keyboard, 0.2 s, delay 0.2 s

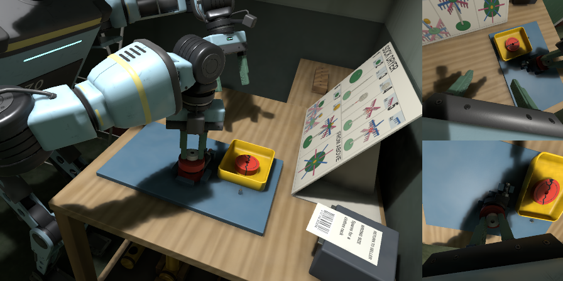R -1 402 500, 1 100 -1, 100 -1 8, 25. L 85 326 697, 29 88 -38, -79 0 -61, 83. Camera 1317, 6 59 80, 100 -10 0

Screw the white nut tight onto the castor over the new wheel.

R> x25
